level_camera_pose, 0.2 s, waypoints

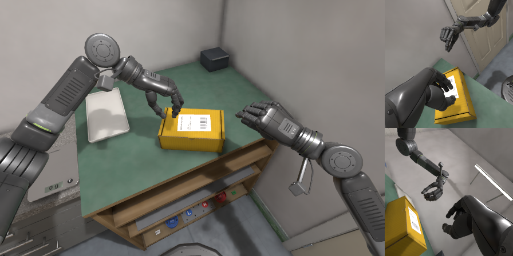R 135 349 339, -50 45 74, -64 -77 3, 6, tips 14 32 124, 16 62 125, 7 44 74, -10 40 66, -21 39 59. L -72 365 374, 13 99 -7, -99 12 -12, 15, tips 15 -32 124, 21 -62 125, 4 -62 126, -12 -63 122, -27 -65 109. Base. Head -4 46. Camera 1372, 0 75 66, 100 1 0
R534587335450545574436423503006t500500500i500500500m500500500r500500500l500500500 L482591344513599493401512488015t500500500i500500500m500500500r500500500l500500500 B500500500 E500500

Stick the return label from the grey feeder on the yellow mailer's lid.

R534588335450546574435424503006i500499500 L481591343513599493401512488015m500500501 E499500
